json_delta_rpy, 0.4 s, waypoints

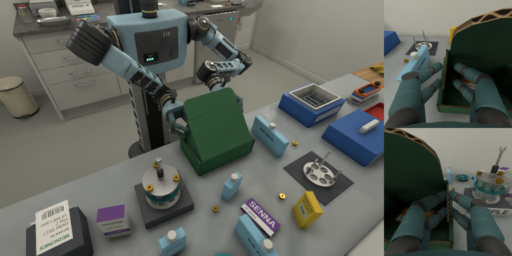R 511 -87 947, 98 -3 -21, -3 -100 -2, 0, tips 19 -6 130, 19 7 130, -19 7 130, -19 -6 130. L 520 118 947, 93 -2 -37, -1 -100 2, 19, tips 18 18 131, 19 -18 131, -19 -19 131, -19 18 131. Base. Camera 942 -347 1430, -61 40 -68, 52 85 3

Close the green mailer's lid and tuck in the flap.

{"right": {"position": {"x": 1.8, "y": -0.7, "z": 0.0}, "rotation": {"roll": -0.3, "pitch": 0.3, "yaw": -0.3}, "thumb": {"thumb_x": -0.1, "thumb_y": 14.0, "thumb_z": -7.6}, "index": {"index_x": 0.0, "index_y": -22.3, "index_z": -13.3}, "middle": {"middle_x": 0.0, "middle_y": -22.5, "middle_z": -12.4}, "ring": {"ring_x": 0.0, "ring_y": 21.1, "ring_z": -12.7}}, "left": {"position": {"x": -9.9, "y": 0.4, "z": 4.3}, "rotation": {"roll": 0.5, "pitch": 2.6, "yaw": -0.7}, "thumb": {"thumb_x": 0.0, "thumb_y": -0.3, "thumb_z": 0.0}, "index": {"index_x": 0.0, "index_y": -0.6, "index_z": -0.1}, "middle": {"middle_x": 0.0, "middle_y": -0.1, "middle_z": 0.2}, "ring": {"ring_x": 0.0, "ring_y": 0.7, "ring_z": 0.0}}, "base": {"forward": 0.1, "left": 0.2, "turn_left": 0.0}}
